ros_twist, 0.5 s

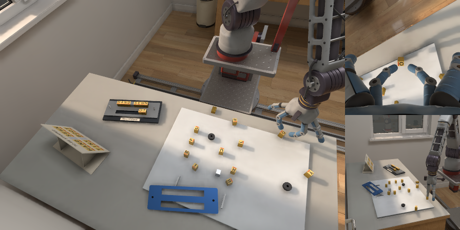R 657 303 61, 0 -1 -100, 44 90 -1, 126, tips 18 -98 131, 18 104 128, -18 20 147, -18 -20 147. Camera 1184 109 758, -50 -29 -82, -39 92 -8

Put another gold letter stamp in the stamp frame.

twist: {linear: {x: -0.002, y: -0.004, z: -0.011}, angular: {x: 0.00, y: 0.00, z: 0.00}}
gripper: {position: 0.126}
thumb: {thumb_x: 0.000, thumb_y: 0.000, thumb_z: 0.000}
index: {index_x: 0.000, index_y: 0.000, index_z: 0.000}
middle: {middle_x: 0.000, middle_y: 0.000, middle_z: 0.000}
ring: {ring_x: 0.000, ring_y: 0.000, ring_z: 0.000}
